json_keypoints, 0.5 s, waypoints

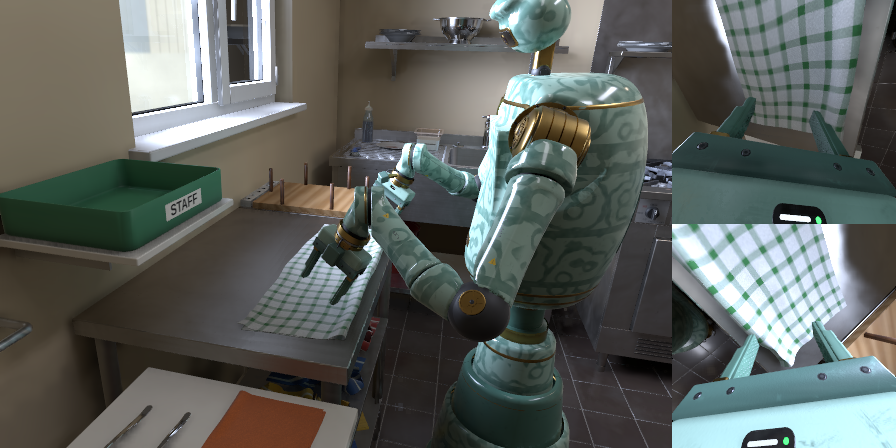R 405 -244 950, 46 -2 -89, 83 -34 44, 76. L 444 241 949, 46 -4 -89, -83 34 -44, 76. Base. Camera 204 1117 1413, 22 -91 -34, -97 -24 3
{"right": {"points": [349.9, -241.9, 1056.2, 365.1, -227.4, 928.7, 444.9, -260.3, 970.5]}, "left": {"points": [389.4, 245.5, 1055.2, 404.5, 257.3, 927.4, 484.2, 224.9, 969.8]}, "base": [0.0, 0.0, 0.000]}

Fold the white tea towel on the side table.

{"right": {"points": [373.4, -178.2, 1067.2, 374.0, -146.6, 940.4, 450.6, -211.4, 967.0]}, "left": {"points": [451.8, 179.4, 1066.9, 452.8, 209.1, 939.6, 529.2, 144.6, 967.5]}, "base": [0.0, 0.4, 0.000]}
